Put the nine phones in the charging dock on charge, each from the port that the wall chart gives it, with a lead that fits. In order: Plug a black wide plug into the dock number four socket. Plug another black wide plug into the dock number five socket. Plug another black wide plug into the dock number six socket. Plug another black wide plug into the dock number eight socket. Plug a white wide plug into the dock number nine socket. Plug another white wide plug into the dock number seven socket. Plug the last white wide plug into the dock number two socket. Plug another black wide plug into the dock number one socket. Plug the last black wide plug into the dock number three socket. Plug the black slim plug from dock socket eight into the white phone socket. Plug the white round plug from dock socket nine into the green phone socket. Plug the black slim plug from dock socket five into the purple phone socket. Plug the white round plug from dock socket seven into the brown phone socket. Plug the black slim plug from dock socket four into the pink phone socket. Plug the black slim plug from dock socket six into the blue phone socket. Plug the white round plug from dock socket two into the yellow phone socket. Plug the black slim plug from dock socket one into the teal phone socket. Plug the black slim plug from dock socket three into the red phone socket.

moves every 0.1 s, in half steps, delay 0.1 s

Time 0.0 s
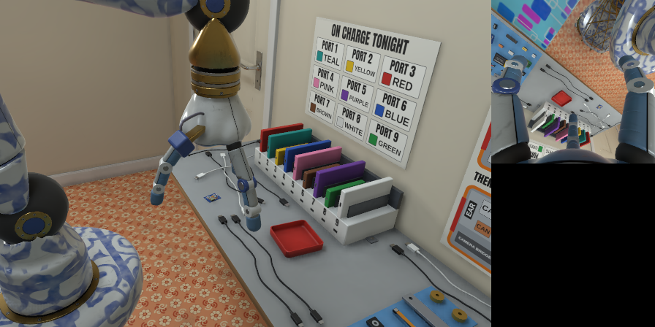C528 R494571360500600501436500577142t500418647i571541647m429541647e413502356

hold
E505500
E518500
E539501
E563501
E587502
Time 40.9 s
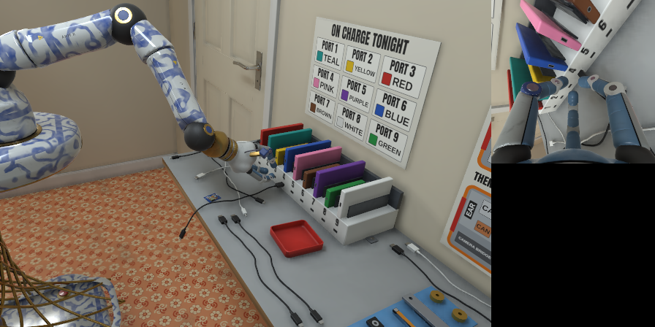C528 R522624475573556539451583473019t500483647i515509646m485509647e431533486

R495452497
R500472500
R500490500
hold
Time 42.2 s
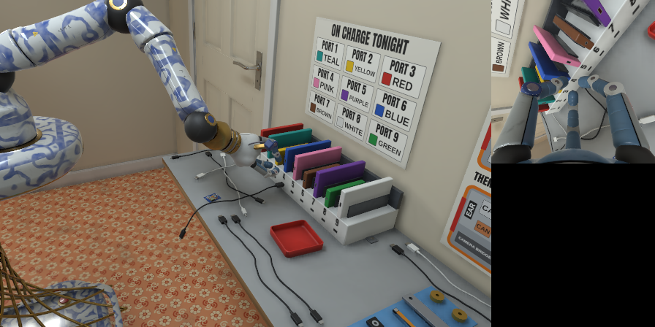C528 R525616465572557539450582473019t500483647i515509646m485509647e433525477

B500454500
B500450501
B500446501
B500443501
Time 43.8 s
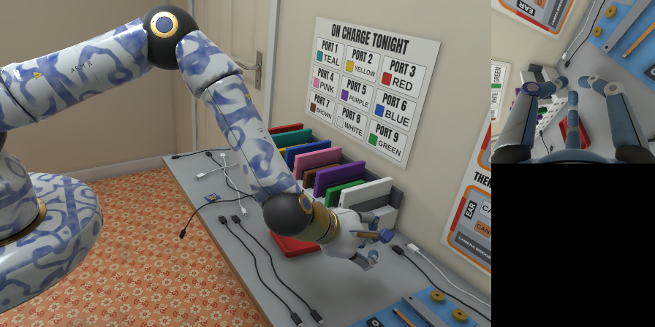C528 R566616386572557540451582472019t500483647i515509646m485509647e474525397

B500468501
B500474501
B500480500
B500486500
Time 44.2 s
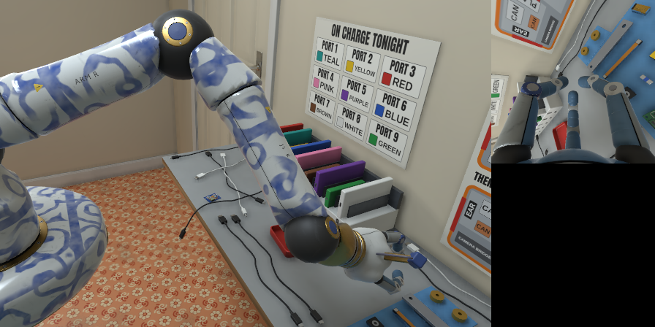C528 R573616374572557540451582472019t500483647i515509646m485509647e480525385

hold
hold
hold
hold
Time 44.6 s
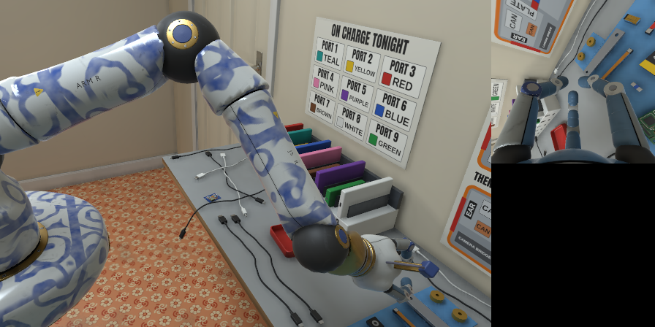C528 R574616370572557540451582472019t500483647i515509646m485509647e482525381

hold
R496500507500496500500
R483506533497486503500
R460516574492466506500e491488512
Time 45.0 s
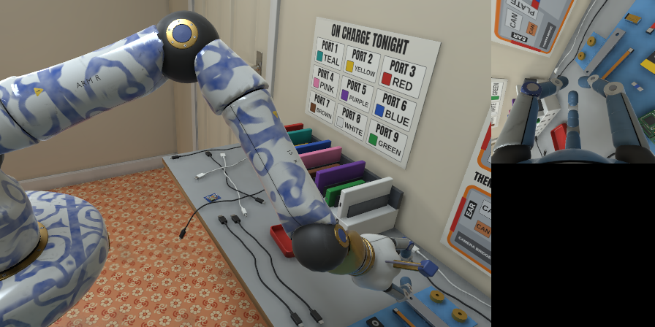C528 R574616371572557541451582472019t500483647i515509646m485509647e482525382

R430522618487444509500e486480515
R393524647485424510500e480474520
R358522663485406510500e477472525
R330516658487394509500e474472526
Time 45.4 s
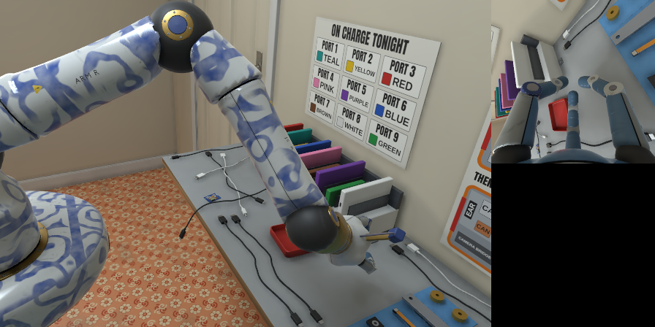C528 R559620394550564559462577449019t500483647i515509646m485509647e479521385

R317506636489392510500e473470524
R319498605492396508500e474474522
R336492572496406507500e478478519
R369492542498424506500e484486514
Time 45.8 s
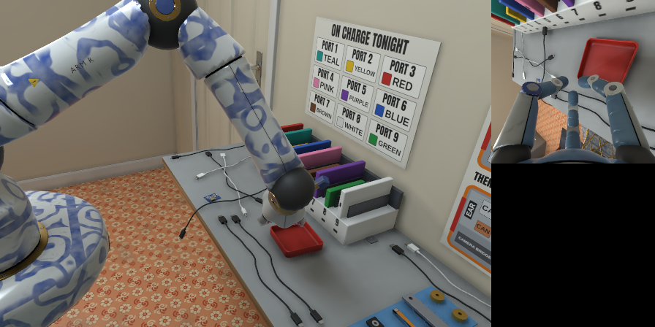C528 R520622423497571571507571429019t500483647i515509646m485509647e473514391

R412492520499446504500e489492510
R456494509499472504500
R487496503
R498500499501496502500
